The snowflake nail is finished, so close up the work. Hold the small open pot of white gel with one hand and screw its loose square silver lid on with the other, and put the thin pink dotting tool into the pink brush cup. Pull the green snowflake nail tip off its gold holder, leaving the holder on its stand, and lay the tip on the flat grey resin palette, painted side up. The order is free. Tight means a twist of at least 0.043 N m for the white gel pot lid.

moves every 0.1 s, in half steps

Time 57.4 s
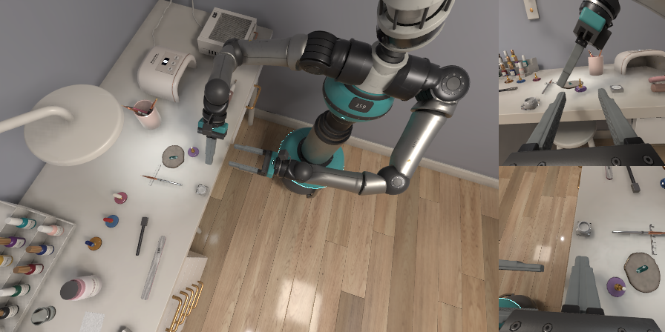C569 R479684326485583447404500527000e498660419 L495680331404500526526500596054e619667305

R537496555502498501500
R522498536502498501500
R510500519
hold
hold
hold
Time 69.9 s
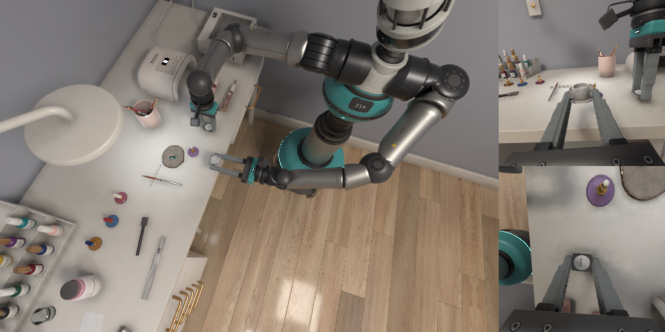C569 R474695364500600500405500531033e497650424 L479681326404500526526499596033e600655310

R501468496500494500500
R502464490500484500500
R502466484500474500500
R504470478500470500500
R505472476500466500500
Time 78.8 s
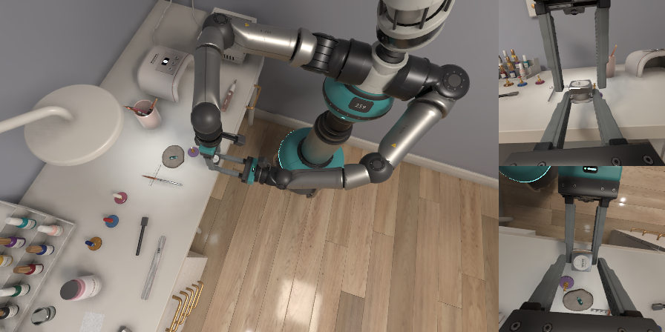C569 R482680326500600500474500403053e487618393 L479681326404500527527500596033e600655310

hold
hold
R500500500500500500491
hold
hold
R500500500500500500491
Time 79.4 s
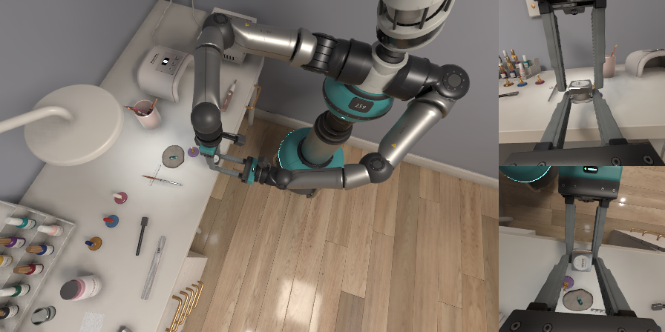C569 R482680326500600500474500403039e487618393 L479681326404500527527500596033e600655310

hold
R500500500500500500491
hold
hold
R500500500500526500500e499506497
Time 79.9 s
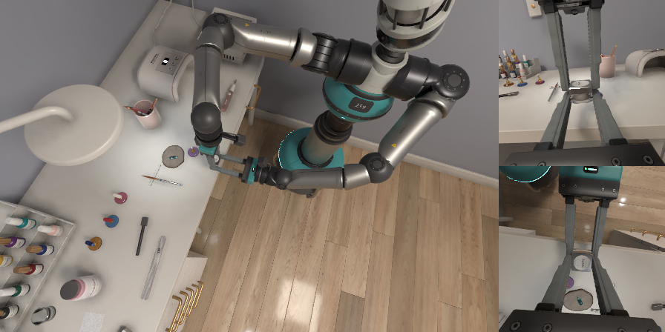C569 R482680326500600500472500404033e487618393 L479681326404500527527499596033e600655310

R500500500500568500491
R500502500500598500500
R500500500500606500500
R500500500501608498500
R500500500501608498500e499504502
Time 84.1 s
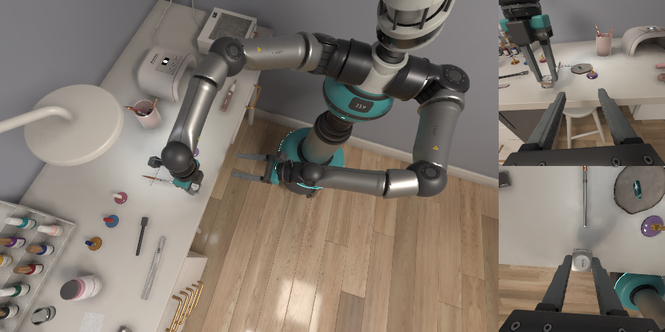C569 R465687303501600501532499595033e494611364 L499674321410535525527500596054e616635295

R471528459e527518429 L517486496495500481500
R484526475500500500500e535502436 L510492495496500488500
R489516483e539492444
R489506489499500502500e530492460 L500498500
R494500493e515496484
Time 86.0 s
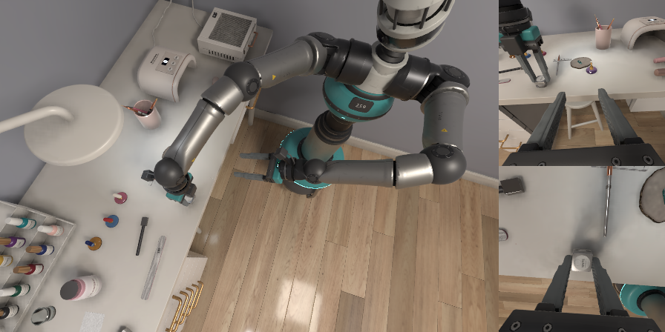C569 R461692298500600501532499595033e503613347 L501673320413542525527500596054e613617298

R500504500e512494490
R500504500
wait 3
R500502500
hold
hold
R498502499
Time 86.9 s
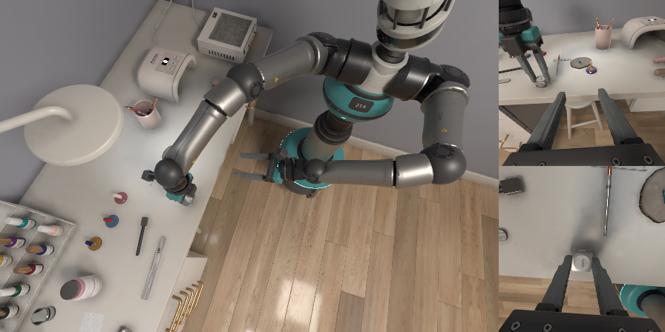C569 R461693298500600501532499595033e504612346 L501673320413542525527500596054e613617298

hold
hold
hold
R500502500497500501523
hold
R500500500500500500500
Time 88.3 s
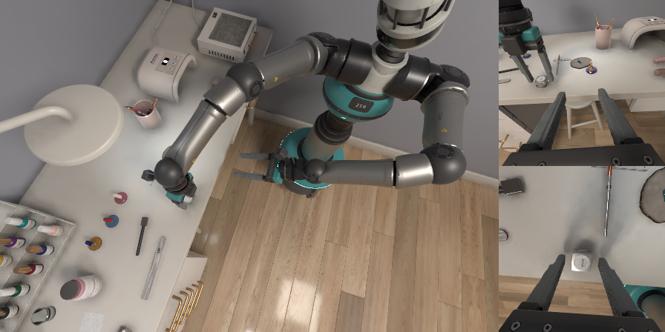C569 R461693298500600500532500595056e504612346 L501673320413542525527500596054e613617298

R500476500499500502500
R502460505495502507500e492456531
R508452512489502513500e488428560
R512452518480500518500e491414578
R517456522476500523500e499418587
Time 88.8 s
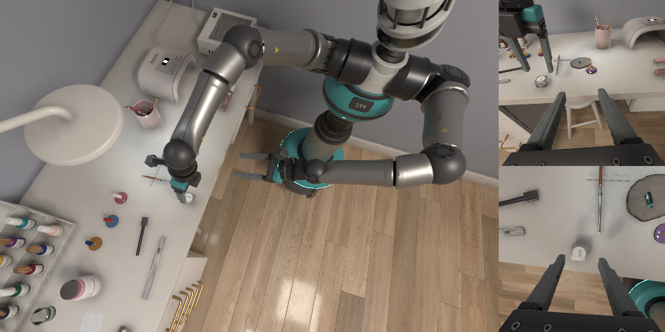C569 R463681300488599489532514594056e502598357 L501673320413542525527500596054e613617298

R521458523475500525500e505428588
R524460522475500527500e516436577
R521464519479500522500e521448557
R516474515485500516500e521464536
R510486508490500509500
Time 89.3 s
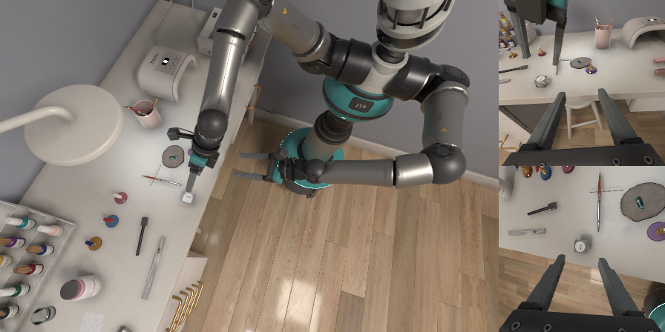C569 R468672305469590470526538589056e507582375 L501673320413542525527500596054e613617298

R505496504
hold
hold
hold
hold
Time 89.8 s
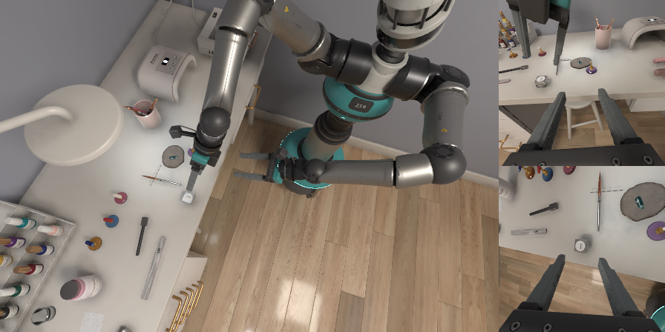C569 R468672305468590470526539588056e507581376 L501673320413542525527500596054e613617298

hold
hold
hold
hold
hold
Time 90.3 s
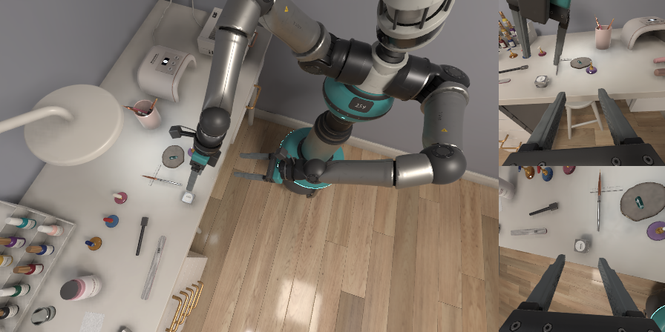C569 R468672305468590470526539588056e507581376 L501673320413542525527500596054e613617298

done
